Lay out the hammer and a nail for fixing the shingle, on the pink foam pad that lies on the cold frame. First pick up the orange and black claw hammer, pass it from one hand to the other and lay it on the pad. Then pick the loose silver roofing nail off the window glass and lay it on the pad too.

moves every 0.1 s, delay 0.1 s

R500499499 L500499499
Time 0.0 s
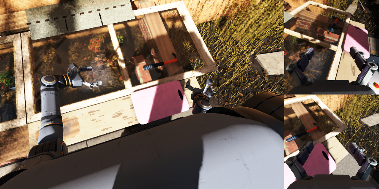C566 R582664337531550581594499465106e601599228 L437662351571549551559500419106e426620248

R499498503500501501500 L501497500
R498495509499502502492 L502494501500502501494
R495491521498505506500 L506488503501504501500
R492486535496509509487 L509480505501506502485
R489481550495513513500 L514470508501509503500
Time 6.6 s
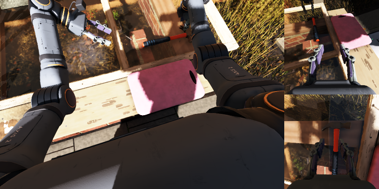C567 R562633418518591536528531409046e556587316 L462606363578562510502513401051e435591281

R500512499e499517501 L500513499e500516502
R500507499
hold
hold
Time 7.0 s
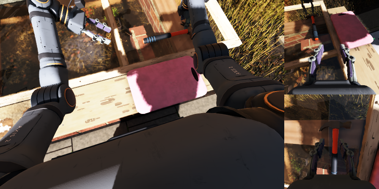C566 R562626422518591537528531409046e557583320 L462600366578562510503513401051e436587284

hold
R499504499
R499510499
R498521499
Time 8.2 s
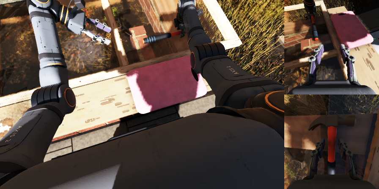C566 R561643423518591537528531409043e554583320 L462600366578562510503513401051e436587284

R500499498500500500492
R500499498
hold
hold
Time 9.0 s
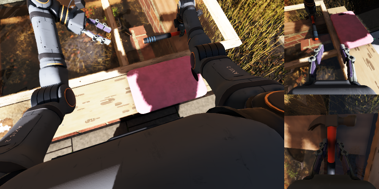C566 R561644423518591537528531409025e554583320 L462600366578562510503513401051e436587284

hold
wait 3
R500494498
R500489498
R500478496 L501499499
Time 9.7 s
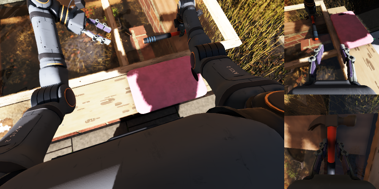C566 R561644423518591537528531409025e554583320 L462600366578562510503513401051e436587285

R499466494 L502499499
R494458488501501500500 L504500499
R487455480500502500500 L505501500
R477459471500504501500 L508502501
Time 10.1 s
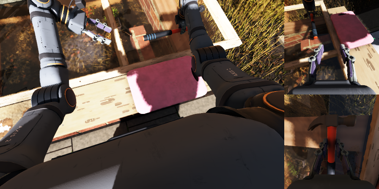C566 R561636421518591537528531409025e556586318 L463600366578562510503513401051e437587284

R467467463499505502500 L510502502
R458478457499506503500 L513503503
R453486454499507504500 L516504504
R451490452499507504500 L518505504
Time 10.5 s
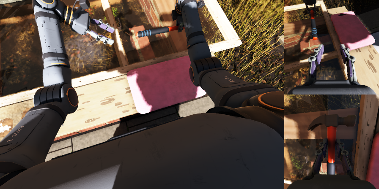C566 R552626411518592536523532408025e555594312 L466601368578562510503513401051e439587285

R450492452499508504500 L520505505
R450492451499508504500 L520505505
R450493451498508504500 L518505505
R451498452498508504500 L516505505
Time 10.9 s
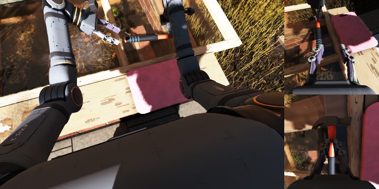C566 R536623396517592535514533406000e546602304 L472603369578562510503513401051e442587286

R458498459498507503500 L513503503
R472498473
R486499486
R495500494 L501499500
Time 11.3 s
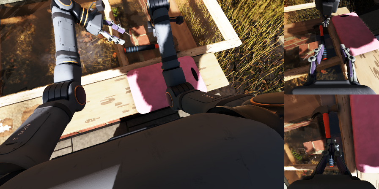C566 R523622384516593533506532405000e535606296 L476605371578562510503513401051e445586286

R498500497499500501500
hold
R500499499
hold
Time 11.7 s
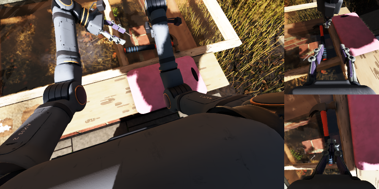C566 R521622382515594531505531405000e533606295 L477605371578562510503513401051e445586287

hold
R503501503500499499510
R507505507500499498518
R514510514500497497500
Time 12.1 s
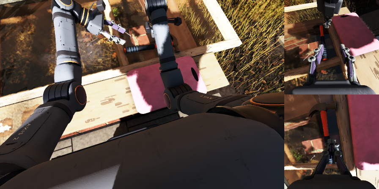C566 R521622382515594531505531405000e534606295 L477605371578562510503513401051e445586287

R520515521500496495526
R524519526500495494500
R526521528500495494515
R526522528500495494500
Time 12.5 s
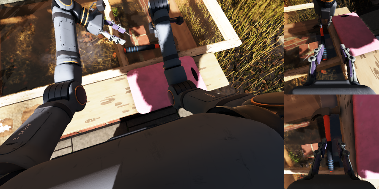C566 R527627388519593531510530405031e538605298 L477605371578562510503513401051e445586287

R525522527501495494500
R518523521501496495500
R511525514501497497500
R505525508
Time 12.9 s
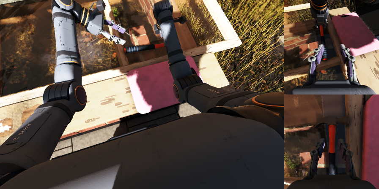C566 R534635397523592532517528406044e542603303 L477605371578562510503513401051e445586286

R501525505
R499522503501500500497
R499517502501500500497
R499510501
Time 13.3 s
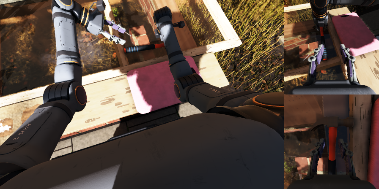C566 R536643399524592532518529406044e543603303 L477605371578562510503513401051e445586286

hold
hold
R500499499500500500494
hold
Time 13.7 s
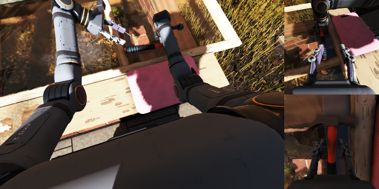C566 R535646400524591533518529406041e543603303 L477605371578562510503513401051e445586286

hold
hold
R500499499500500500465
hold
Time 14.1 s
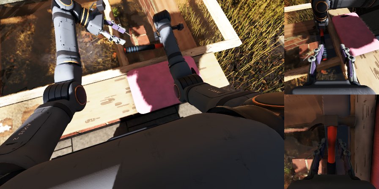C566 R535646399524591533518529406035e543603303 L477605371578562510503513401051e445586286

hold
hold
hold
hold
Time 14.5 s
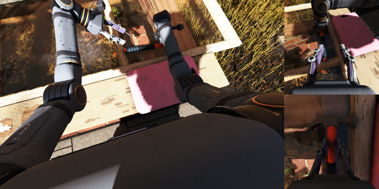C566 R535646399524592532518529406025e543603303 L477605371578562510503513401051e445586286

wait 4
R499499501
hold
hold
hold
R500495500
R500489499 L501499500
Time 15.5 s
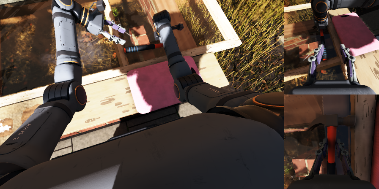C566 R535646400524592532518529406025e543603303 L477605371578562510503513401051e445586287

R500478497
R499466494 L502499499
R495457488501501501500 L502499498
R489453481500502501500
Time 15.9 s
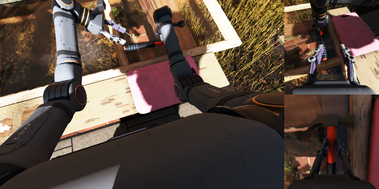C566 R535640398523592532518529406025e543603303 L477605371578562510503513401051e445586286

R479456473500504503500 L501499499
R470462465499506504500 L501499500
R462471460499507505500 L501499500
R459477457499508506500 L502500500
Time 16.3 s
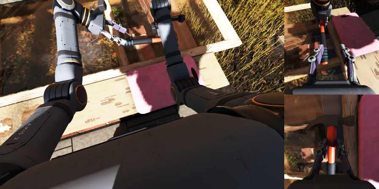C566 R529627390521592531513529405025e540604300 L478605372578562510503513401051e445586286

R461482460499507506500
R466486465499507505500 L502499499
R475490475499505504500 L502499499
R483492483
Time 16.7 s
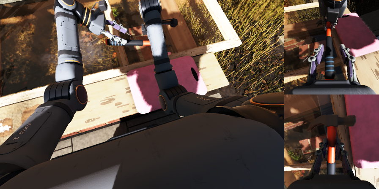C566 R518623379518594529504529404025e529606293 L479605372578562510503513401051e446585287

R491495490
hold
R498496497 L500499499
hold
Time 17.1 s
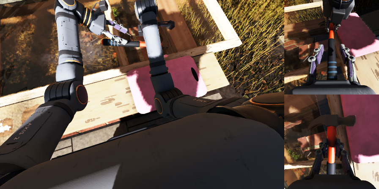C566 R514621375517594528501528404025e525606290 L479606372578562510503513401051e446585287

hold
hold
R500497499 L501502499
L503507500
L506515501500500501500
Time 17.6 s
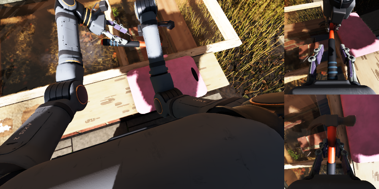C566 R513621375517594528501528404025e525606290 L479606372578562510503513401051e446585287

L508522503
L509524503
L509524503500500500497
L507519501
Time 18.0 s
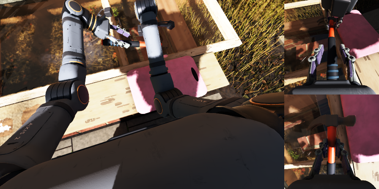C566 R513621375517594528501528404025e525606290 L482613373578562510503513401051e447585287

L505515500
L502508500
hold
hold
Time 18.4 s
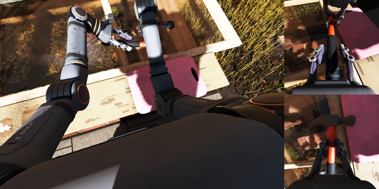C566 R513621375517594528501528404025e525606290 L483618374578562510503512401048e448585287

L500499499501499500493
hold
hold
hold
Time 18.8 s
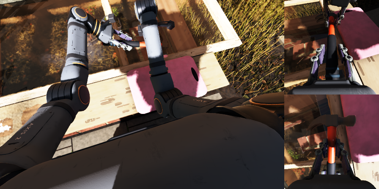C566 R513621375517595528501528404025e525606290 L483619374578562511503513401041e448585287

hold
L500498499500500500460
hold
hold
hold
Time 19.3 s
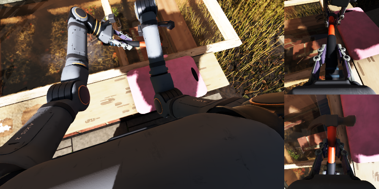C566 R513621375517594528501528404025e525606290 L483619374578562511503513401032e448585287

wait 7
L500498499
hold
hold
R500499499500500500521
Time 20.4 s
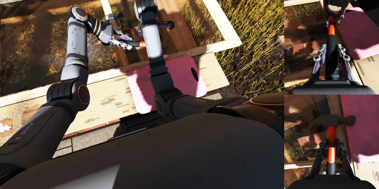C566 R513621375517595528501528404025e525606290 L483618374577562511503513401032e448585287

hold
hold
hold
hold
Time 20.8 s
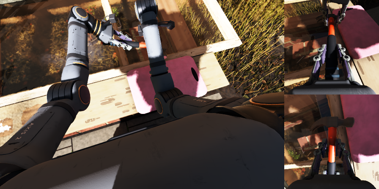C566 R513621375517595528501528404036e525606290 L483619374575565511503513401032e448585287

L501495498
hold
hold
R500496501
R501492506
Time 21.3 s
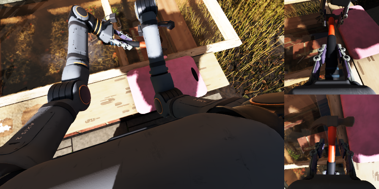C566 R513621375517595528501528404046e525606290 L483619374576564511503513401032e448585287

R503484515
R505476526501501500500
R501473538502504505496 L500498497500501497500
R491474550503509512500 L500503491499504498500
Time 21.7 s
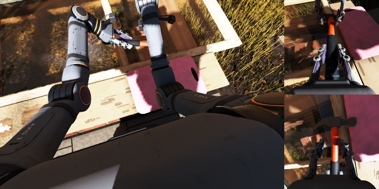C566 R514617380517595527500527404047e526604295 L483618375577563514506514401032e448586286

R475484557505515521487 L502510481498509499500
R459504553504521530500 L504509478499510496500
R447518549505525536491 L503514472500508494500
R440526547505528540500 L504521463499510492500
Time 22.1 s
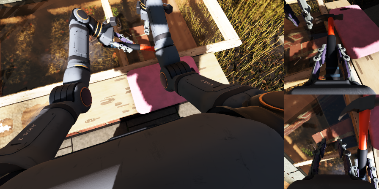C566 R506614397500596529478528407033e529593309 L484621370577564507499512401032e449587285

R441527544505527540494 L504524457499512492500
R446525539505525537500 L505526454499513492500
R456520531505521531500 L506527458499512493500
R468513522504516523500 L507527464499510493500
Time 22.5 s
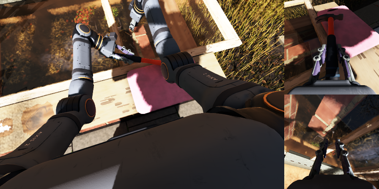C566 R488624412472588537443515420024e530587314 L485630357580560496487512402032e450595279

R480508514503510515500 L507525474
L507522483499504495500
L506518490
L505513494
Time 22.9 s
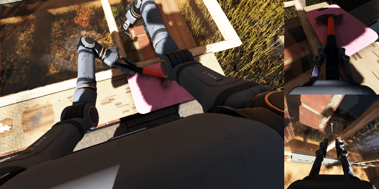C566 R481627417462582543432507427024e529585315 L487638350581557490480512403032e452600275

L503508496
L502503497
hold
hold
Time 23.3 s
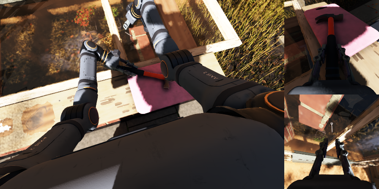C566 R481627417462581544432507427024e529586315 L489642349582556490479512403032e452600274

hold
L500500498500500499515
hold
hold
L500499499
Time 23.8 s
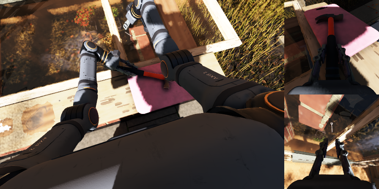C566 R481627417462581544432507427024e529586315 L489642348583555490480512403036e452600274

hold
hold
hold
L495498500500500501500
L489497502500500503500
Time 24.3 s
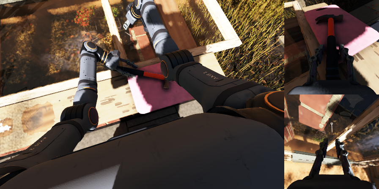C566 R481627417462581544432507427024e529586315 L489642349583555490480512403047e452600274

L477496504501500505500
L467495507502499507500
L459495508502499509500
L455496509502499510497
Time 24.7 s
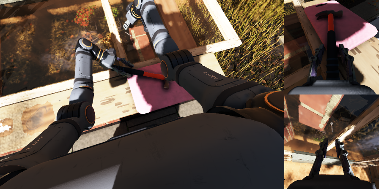C566 R481627417462581544432507427024e529586315 L483641350580559490479512403047e449599275

L455497509502499510500
R500499499 L458498508502499509500
L466499506501499507500
L475499504501499505500
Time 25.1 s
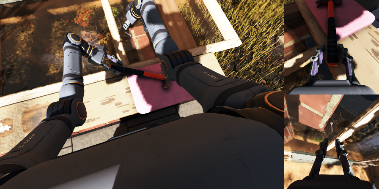C566 R481627417462581544432507427024e529586315 L467641353573568493479512403044e442597277

hold
L493499501
hold
L500499500500500501460
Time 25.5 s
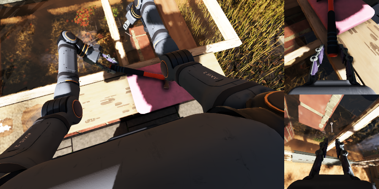C566 R481627417462581544432507427024e529586315 L462641354571570494480512403044e439596278

L500499499500500501460
L501499499500500500460
L500499499500500500465
hold
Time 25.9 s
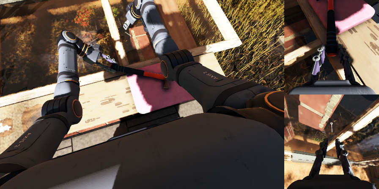C566 R481627417462581544432507427024e529586315 L462641354571571494479512403034e439595279

hold
hold
L501496499
L502492498
L506486496500500499500
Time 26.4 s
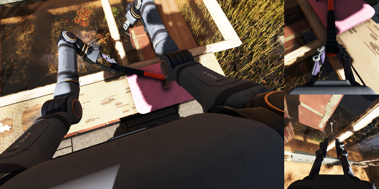C566 R481627417462581544432507427024e529586315 L462641354571570494480512403034e439595279

L511482494500500497500
L520485493499501494500
L526491492499501492500
L530498492498501491500
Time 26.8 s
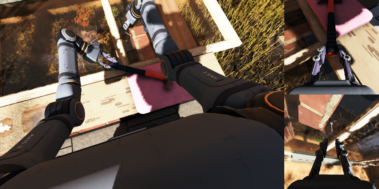C566 R481627417462581544432507427024e529586315 L465636353571570494480512403034e442597277

L532501492498500491500
L532504492498500491500
L532505492498500491500
L530506493498500491500
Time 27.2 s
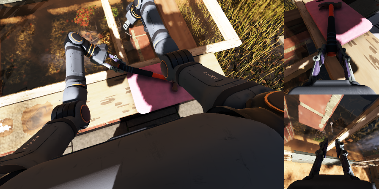C566 R481627417462581544432507427024e529586315 L474637351577563492480512403034e446599275

L528507493498500492500
L525507494499500492500
L522508495499500493500
L518508496499500494500
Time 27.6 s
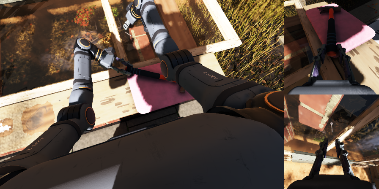C566 R481627417462581544432507427024e529586315 L484639349582556490481512403034e449600274

L513506497
L508503498
hold
hold
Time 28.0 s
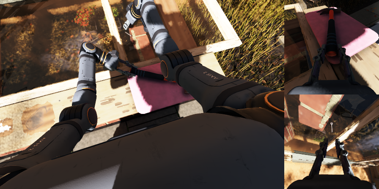C566 R481627417462581544432507427024e529586315 L489642348585552489481511403034e451600274

hold
L501499499500500500514
hold
hold
hold
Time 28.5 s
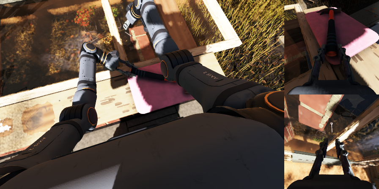C566 R481627417462581544432507427024e529586315 L489642348585551489481512403036e451600274

hold
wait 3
L499498499
L497494499
R500499499 L494487498501500500503
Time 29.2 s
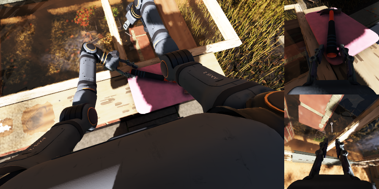C566 R481627417462581544432507427024e529586315 L489642348585551489481511403048e451600274

R500502499 L487475498
R499506500 L479464499501499499507
R499514501 L466458501
R499520502500501500497 L456457503501498499504
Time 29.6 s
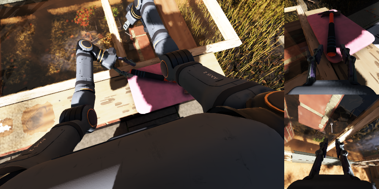C566 R481628417462581544432507427024e529585315 L485636348585552490481512403055e450601273

R499525502 L451462505501498499500
R499526502 L451468505501498498500
R500522502 L460476504501498498500
R500516501501500501500 L470483503
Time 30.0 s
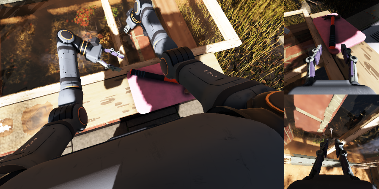C566 R480635418462582544431507427021e529583316 L471623349586551493484514402059e441600274

hold
L492495500
hold
hold
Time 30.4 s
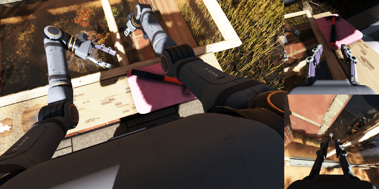C566 R480640419461581544431507428021e529582317 L464620350586550494485514402059e436598275

hold
hold
R500500499
R500501499
R500502499
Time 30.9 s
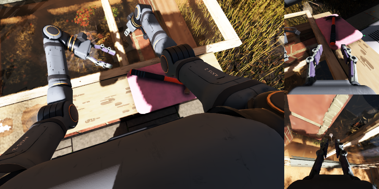C566 R480640419461581544431507428021e529582317 L463619350587550494485514402059e436598275

R501502499
R501502499
R501502500
R501502499
